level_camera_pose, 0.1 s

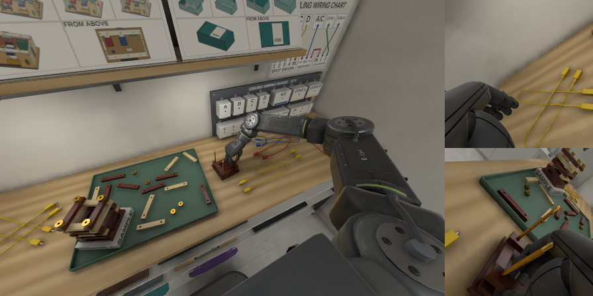R 51 515 440, -1 100 1, -87 0 -50, 11, tips 12 27 103, 20 51 105, 5 51 105, -8 36 47, -18 35 43. L -618 358 15, 0 100 0, 64 0 -77, 81, tips 13 10 103, 18 -89 104, 3 -90 105, -11 -90 102, -24 -88 86. Base. Head -25 44. Camera 562, 0 69 72, 100 0 0
R513629360499600501413500450011t500500500i500500500m500500500r500500500l500500500 L346589254500600500564500423081t500500500i500500500m500500500r500500500l500500500 B500500500 E500500

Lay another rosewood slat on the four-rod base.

R513630360499600501413500450000t502517493i499492497m499491496r500499500 L346590254
